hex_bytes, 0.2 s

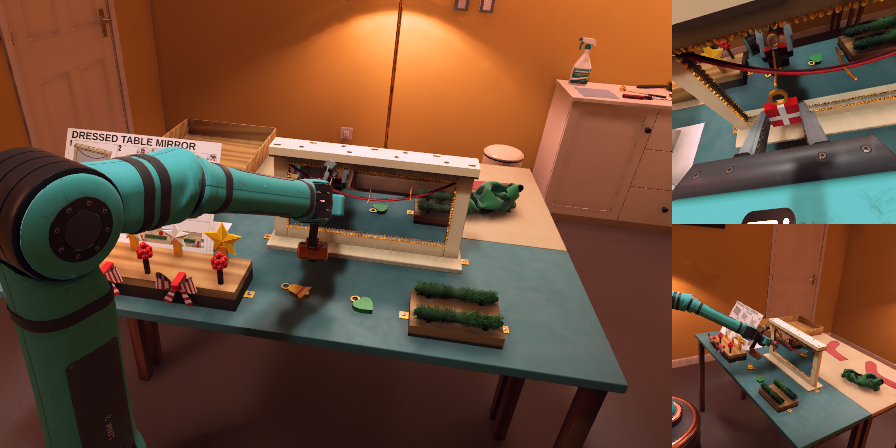R 3 575 1087, 13 49 86, 99 -1 -14, 41. Base. Camera 739, 3 50 87, 100 -5 0

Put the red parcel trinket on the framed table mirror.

8007FF80E7F67F9812B83800800800
